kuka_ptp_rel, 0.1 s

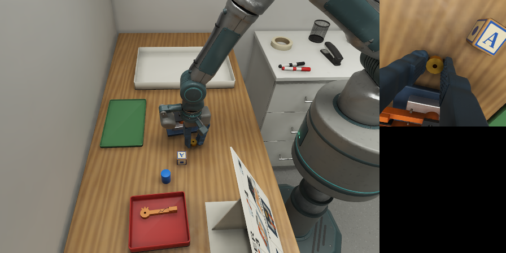R joints -26 50 105 0 25 78, 516 233 19, 1 1 -100, 79 61 1, 24. Torso joints 252. Base. Camera 282 788 736, 27 -63 -73, -91 -42 3

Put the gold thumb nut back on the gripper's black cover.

PTP_REL {A1 0.00, A2 -1.17, A3 0.33, A4 0.00, A5 0.84, A6 0.00}
GRIP(13.9)
